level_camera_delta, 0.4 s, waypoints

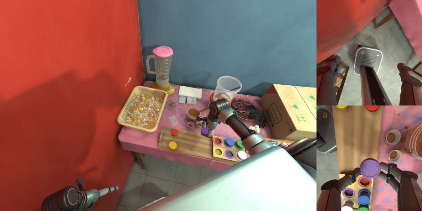R 284 757 403, 0 100 1, 10 -1 100, 39, tips 0 -28 144, 12 30 146, -12 28 146. L -249 732 63, 15 98 12, 83 -19 52, 126, tips 0 75 145, 12 -74 147, -12 -74 147. Base. Camera 863, 0 79 62, 100 0 0

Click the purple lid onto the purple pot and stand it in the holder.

R582505432500514500486t500527489i500478494m500479494 L499500500 B500500500
